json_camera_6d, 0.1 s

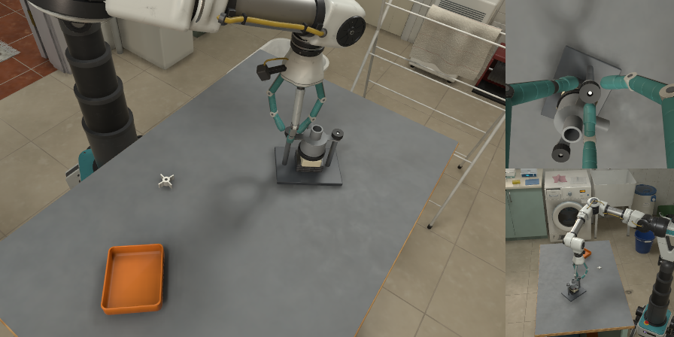R 81 -80 845, -6 64 76, 11 -75 65, 30, tips 0 -22 199, 18 11 200, -18 11 200. Base. Camera 706, 7 -64 -76
{"arm": {"position": [0.081, -0.080, 0.845], "rotation": [-0.992, -0.123, 0.020, 0.106, -0.754, 0.648], "gripper": 0.030, "thumb": [0.000, -0.022, 0.199], "index": [0.018, 0.011, 0.200], "middle": [-0.018, 0.011, 0.200]}, "base": [0.000, 0.000, 0.000]}

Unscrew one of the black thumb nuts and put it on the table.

{"arm": {"position": [0.081, -0.080, 0.845], "rotation": [-0.993, -0.114, 0.010, 0.093, -0.756, 0.648], "gripper": 0.021, "thumb": [0.000, -0.018, 0.199], "index": [0.014, 0.008, 0.200], "middle": [-0.013, 0.008, 0.200]}, "base": [0.000, 0.000, 0.000]}
